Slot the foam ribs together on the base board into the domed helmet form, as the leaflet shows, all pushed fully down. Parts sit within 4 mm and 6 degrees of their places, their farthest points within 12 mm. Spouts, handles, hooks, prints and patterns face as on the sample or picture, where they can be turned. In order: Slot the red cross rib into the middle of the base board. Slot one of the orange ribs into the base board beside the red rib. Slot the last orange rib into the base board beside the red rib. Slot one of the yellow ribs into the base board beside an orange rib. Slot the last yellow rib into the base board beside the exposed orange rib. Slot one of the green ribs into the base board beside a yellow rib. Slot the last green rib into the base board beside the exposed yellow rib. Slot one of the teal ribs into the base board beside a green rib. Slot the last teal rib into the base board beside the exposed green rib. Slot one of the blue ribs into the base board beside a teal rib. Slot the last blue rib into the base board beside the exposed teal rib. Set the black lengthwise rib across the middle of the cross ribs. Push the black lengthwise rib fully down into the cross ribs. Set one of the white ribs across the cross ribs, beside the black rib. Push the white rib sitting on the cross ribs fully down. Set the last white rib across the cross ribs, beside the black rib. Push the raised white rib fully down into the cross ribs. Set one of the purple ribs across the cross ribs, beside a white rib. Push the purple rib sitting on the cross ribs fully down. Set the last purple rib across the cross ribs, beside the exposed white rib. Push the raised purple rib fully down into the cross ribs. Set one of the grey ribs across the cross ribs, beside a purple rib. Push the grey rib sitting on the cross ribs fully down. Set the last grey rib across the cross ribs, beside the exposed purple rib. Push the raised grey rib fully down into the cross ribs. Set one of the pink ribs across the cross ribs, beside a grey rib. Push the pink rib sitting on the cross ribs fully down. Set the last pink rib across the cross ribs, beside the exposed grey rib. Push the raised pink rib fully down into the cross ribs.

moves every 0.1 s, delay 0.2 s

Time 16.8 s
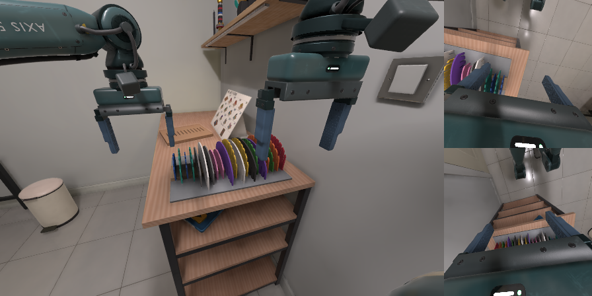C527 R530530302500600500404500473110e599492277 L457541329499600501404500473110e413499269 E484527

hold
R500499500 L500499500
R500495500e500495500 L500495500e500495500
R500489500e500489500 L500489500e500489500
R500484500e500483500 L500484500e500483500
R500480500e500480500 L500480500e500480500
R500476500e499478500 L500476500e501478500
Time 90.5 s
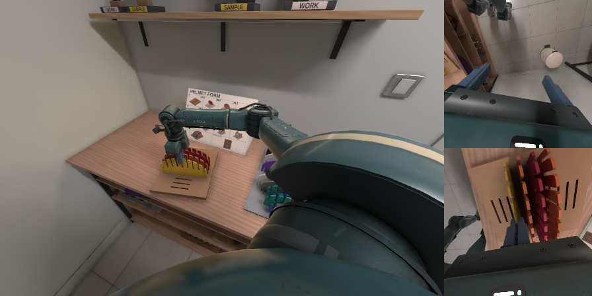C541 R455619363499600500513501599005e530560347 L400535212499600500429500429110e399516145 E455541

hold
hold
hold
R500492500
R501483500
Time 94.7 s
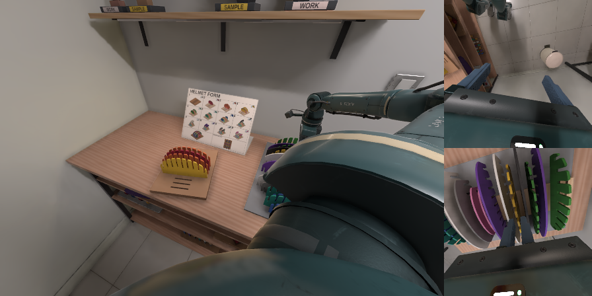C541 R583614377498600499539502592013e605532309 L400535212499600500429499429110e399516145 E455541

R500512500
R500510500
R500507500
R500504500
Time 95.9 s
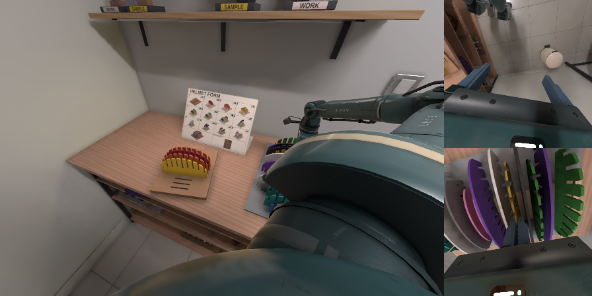C541 R583620377498600499539502592003e604533311 L400535212499600500429499429110e399516145 E455541

R500493500
R499484500e503500495
R495475502e503500495
R488468505e502500496
R478463510
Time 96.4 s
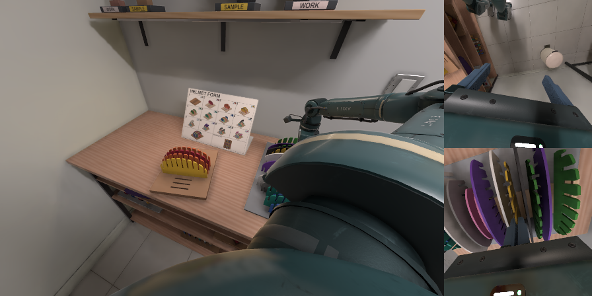C541 R583616377498600499539502592003e605533310 L400535212499600500429499429110e399516145 E455541

R470461513
R465459515500501500500
R464460514
R459464512500500501500
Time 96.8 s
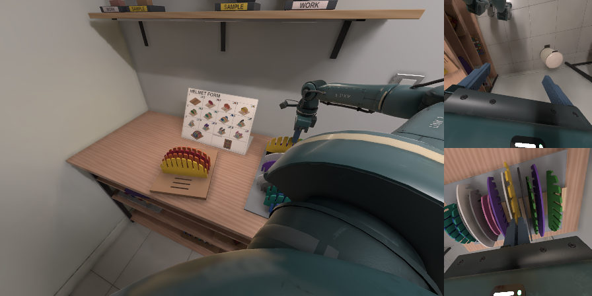C541 R571597382498600499539501592003e603533313 L400535212499600500429499429110e399516145 E455541

R454471509500499501500
R449482504500497501500
R445491500500495501500
R444498496500494502500
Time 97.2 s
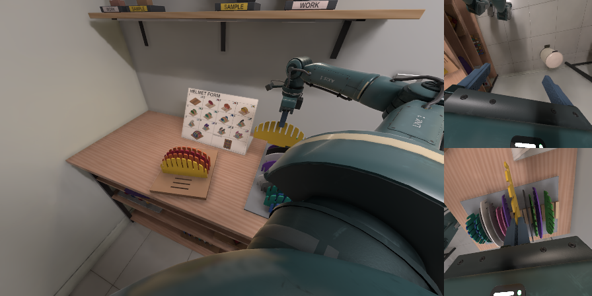C541 R555585385498600500538501592003e596538323 L400535212499600500429499429110e399516145 E455541

R442500495501494502500
R442501495501494503500
R443501495501494503500
R443501495500494502500e469509522
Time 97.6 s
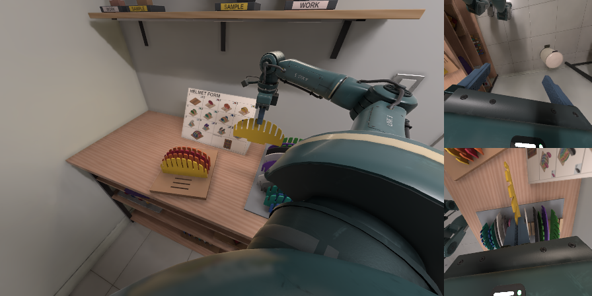C541 R531583383496600500530501595003e586543333 L400535212499600500429499429110e399516145 E455541

R444500495500494502500
R443500495501494502500
R444502495501494502500
R443504496501494502500
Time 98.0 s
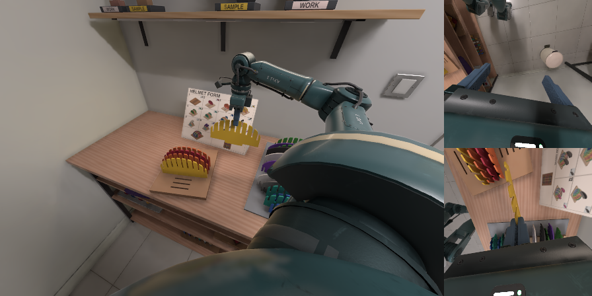C541 R507583381493600500521502598003e571546342 L400535212499600500429499429110e399516145 E455541

R445508498501495502500
R449518503
R455528509500499501500
R460536512
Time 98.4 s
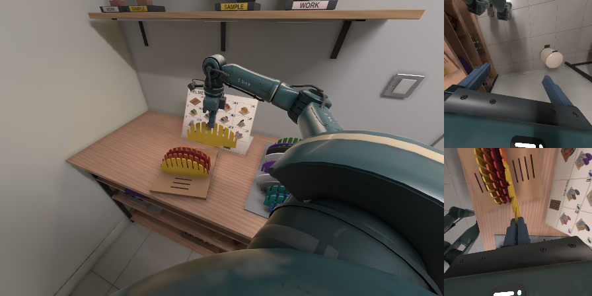C541 R483586379490600500514501599003e553550347 L400535212499600500429499429110e399516145 E455541

R464540514
R471538513501500500500
R478534511
R487528507
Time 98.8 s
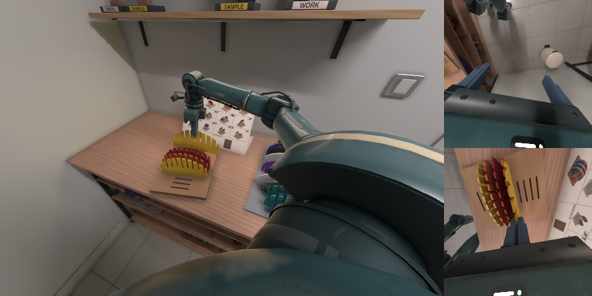C541 R466601384490599500513502599003e536556348 L400535212499600500429499429110e399516145 E455541

R494521504
R499512502
R500507500
hold
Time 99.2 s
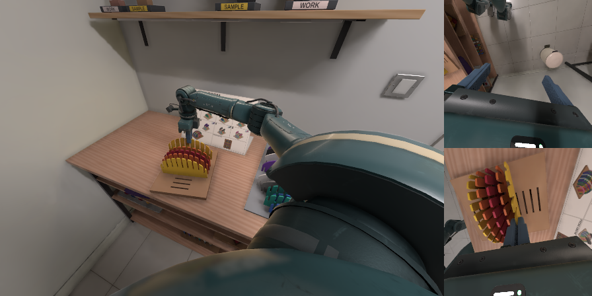C541 R461611387490599500513501599003e531559347 L400535212499600500429499429110e399516145 E455541

R500501500
hold
hold
R499503500
R498506501
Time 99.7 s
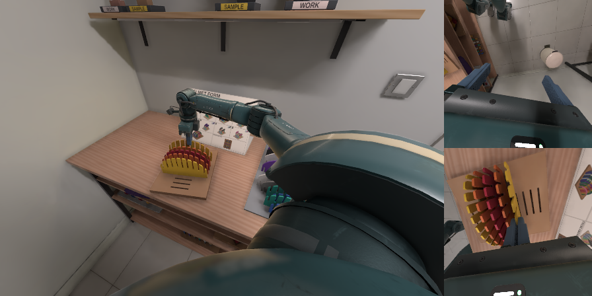C541 R461613387490599500513501599003e531559347 L400535212499600500429500429110e399516145 E455541

R499507501
R500507500
R500507499500499498500
R500507499500499496500
